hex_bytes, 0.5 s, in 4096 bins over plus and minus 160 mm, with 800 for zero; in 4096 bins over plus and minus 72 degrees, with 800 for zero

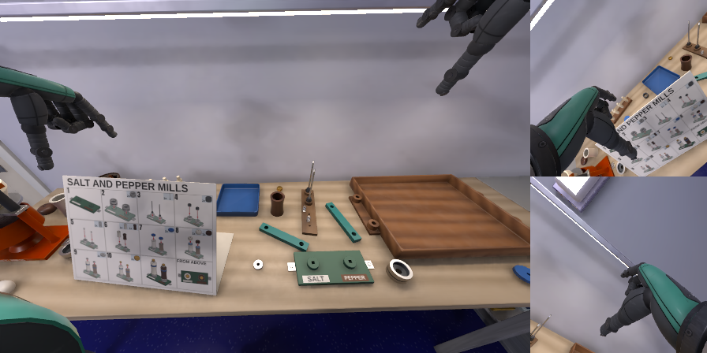R 253 16 323, -2 74 68, -9 -67 73, 72, tips 15 -12 123, 15 105 124, 6 44 75, -9 40 66, -21 39 60. L -333 143 289, 0 100 0, -21 0 -98, 72, tips 15 12 123, 15 -105 124, 6 -44 75, -10 -40 66, -21 -39 60. Base. Camera 506, -1 61 80, 100 2 0

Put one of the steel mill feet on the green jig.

7802B072EA908CA9CC408800800800800800800800800800800800800800800800800800800800800800410800800800800800800800800800800800800800800800800800800
